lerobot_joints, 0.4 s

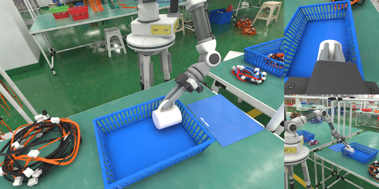R joints -39 71 4 78 98 -63 -21, 594 236 107, 65 -56 -51, -73 -65 -22, 14. Torso joints 366. Camera 1003 325 510, -71 -31 -64, -33 94 -8
{"j1.pos": -39.0, "j2.pos": 70.6, "j3.pos": 4.4, "j4.pos": 78.0, "j5.pos": 97.7, "j6.pos": -63.0, "j7.pos": -21.4, "grip.pos": 17, "t1.pos": 366.5}

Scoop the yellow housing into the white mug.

{"j1.pos": -38.4, "j2.pos": 70.8, "j3.pos": 4.9, "j4.pos": 77.1, "j5.pos": 99.0, "j6.pos": -64.2, "j7.pos": -25.6, "grip.pos": 0, "t1.pos": 366.5}
